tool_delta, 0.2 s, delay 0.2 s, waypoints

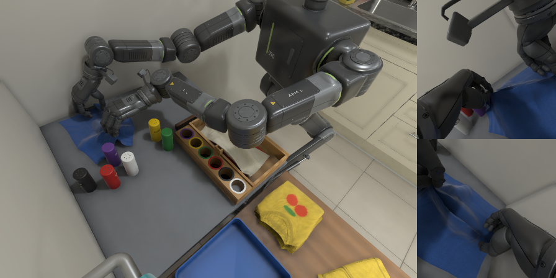R -366 582 567, 6 99 13, -77 12 -63, 34, tips 14 22 124, 21 72 125, 4 72 125, -13 72 122, -28 74 109. L -265 538 450, -43 85 -31, 68 53 50, 0, tips 17 -51 120, 26 -57 126, 3 -54 124, -13 -51 122, -27 -53 110. Base. Camera 608, 6 78 62, 100 -8 0

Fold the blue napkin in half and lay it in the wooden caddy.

R501501510500500500501t500500500i500500500m500500500r500500500l500500500 L500500500499499500500t502480488i494519492m501507497l500500500 B500501500
